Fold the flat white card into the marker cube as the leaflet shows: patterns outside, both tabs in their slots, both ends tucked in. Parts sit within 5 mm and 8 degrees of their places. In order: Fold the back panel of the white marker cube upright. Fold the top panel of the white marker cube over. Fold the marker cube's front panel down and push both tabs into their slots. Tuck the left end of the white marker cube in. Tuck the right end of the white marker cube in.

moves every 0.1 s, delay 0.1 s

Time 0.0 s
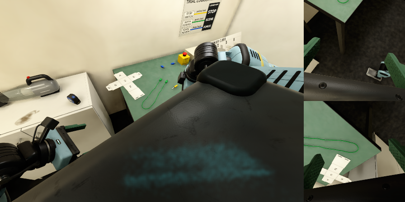C552 R532603344485597521480518404110e614567314 L443606293546569556573507432110e383596200

hold
B505498495
B516493481
B530487464
B542482451
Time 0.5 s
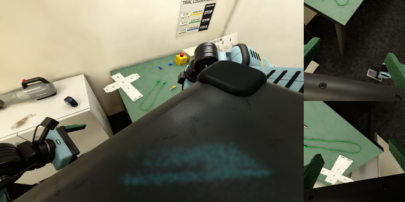C551 R532603345485596522480518404110e612567316 L443606294546568557573507432110e384596198

B548479444
B547479445
B539483454
B526489469
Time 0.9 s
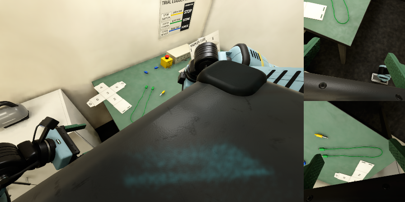C552 R532604344485597521480518404110e613567313 L443607293546569556573506432110e385596194

B510495487
hold
hold
hold
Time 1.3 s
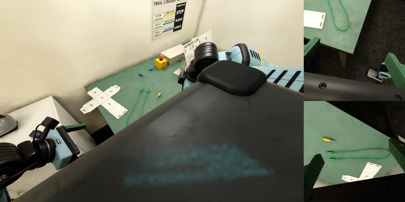C552 R532603344485597521480518404110e613567314 L443606293546569556573507432110e383596200

hold
hold
hold
hold
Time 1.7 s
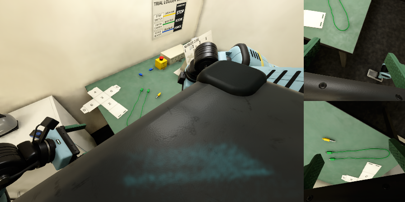C552 R532603344485597521480518404110e614567314 L443607293546569556573507432110e383596199

hold
hold
R496498507500500503500 L496500504500500500460
R490494516501500507500 L490500509500499500460
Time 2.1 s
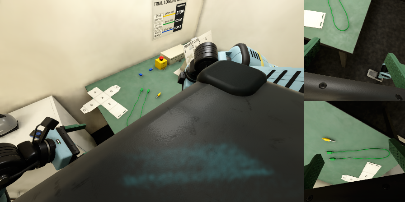C552 R532603344484596521480518404110e614567314 L443607293546569556573507432109e383596199

R481489530502500514500 L481499516500499499460
R473484543504499520500 L473499524500499498460
R465481555506499526500 L467499530500498498471
R459482562507500529500 L463499534500498498500
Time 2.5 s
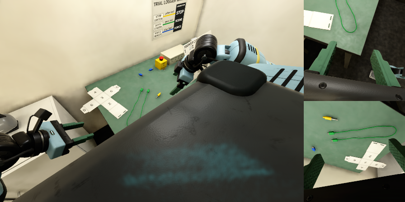C552 R522598360462589525477517404110e612568315 L434606302546568557574505433051e382595202

R457489559509502529500 L463499533500498498500
R455495554510503528500 L464499532501498499500
R447506545510504527500 L465499531501498499500
R437515536510504527500 L463499533500497498500
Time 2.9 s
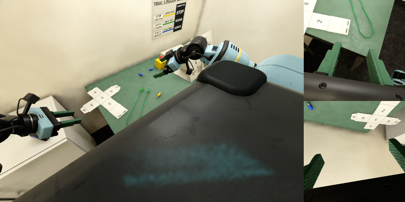C552 R504593385431562537467517407110e606572321 L418606316547566558576503435044e382591210

R426520518509502526500 L460500535500497498500
R422518499508500525500 L460499535500498499500
R422509481507496526500 L464499532500498499500
R425499469506493525500 L469499528500498499500
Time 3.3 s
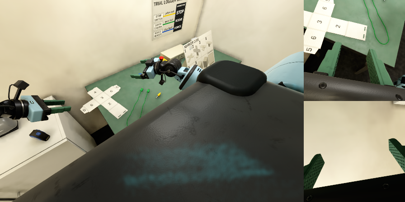C552 R473601390414527543459514410110e583598321 L401605331547565560578501438044e384587222

R442492469505493520500 L478500519500498499500
R462489476504494515500 L489500510
R473488480503495511500 L495500504
R477489482502496509500e486502502 L497500503
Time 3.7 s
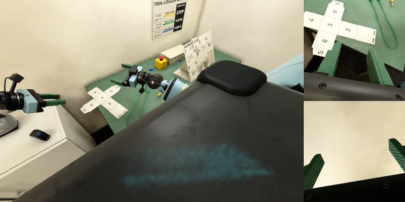C552 R451597380407500536465510407110e568607320 L393605339547564560579499439044e386582232

R476489482502495509500e479511493 L496500503
R478488486502497509500e474517486 L497500503
R481487491502500509500e472518484
R484488498501502507500
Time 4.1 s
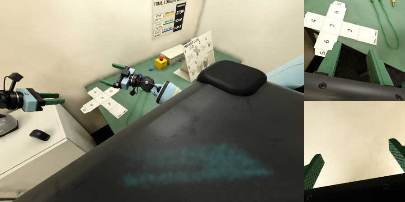C552 R441592373406487531468509406110e560610318 L392605340547564561579500439044e387581233

R485491504500505505500
R484490505499506504500e495483521
R487496506498506501500e508465540
R494501511498507499500e509463538 L500501500
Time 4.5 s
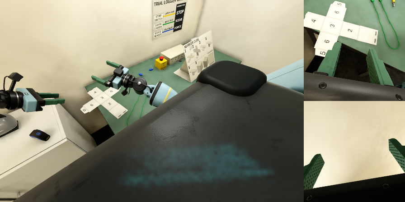C552 R434588375410480538461506408110e553610319 L392604340547564561579500439044e386581233

R496505512497508498500
R491505513496509496500
R486509516493510493500
R484514517491511489500
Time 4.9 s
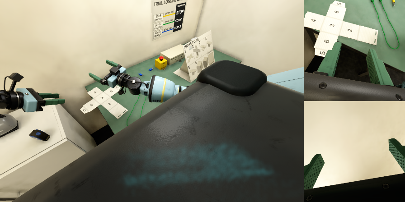C552 R430590380414486550449503414110e553598332 L392605340547564561579500439044e386581233

R485519515489510485500
R486521512487509482500
R488522508485507480500
R490519503484505479500
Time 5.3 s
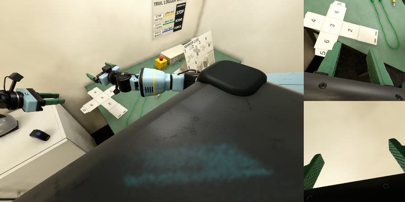C552 R424598386423515562438501422110e544585340 L392605340547564561579500439044e386581233

R493515499483504479500
R496510495482503479500
R498505490481502478500
R501497486482501479500
